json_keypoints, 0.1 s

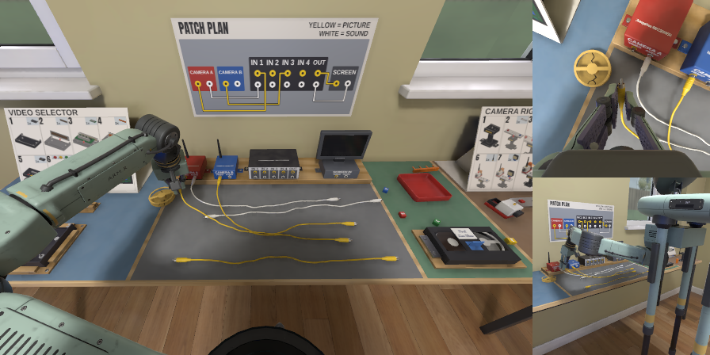R 734 285 89, 31 17 -93, 42 -91 -3, 11. Base. Head 0 41. Camera 240 0 551, 76 0 -66, 0 -100 0
{"arm": {"points": [696.6, 263.9, 201.5, 727.5, 298.7, 89.8, 740.4, 270.8, 89.0]}, "base": [0.0, 0.0, 0.000], "head": [0.000, 0.714]}

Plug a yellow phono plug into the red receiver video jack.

{"arm": {"points": [722.0, 277.5, 198.8, 747.3, 304.8, 84.1, 754.6, 280.6, 82.7]}}
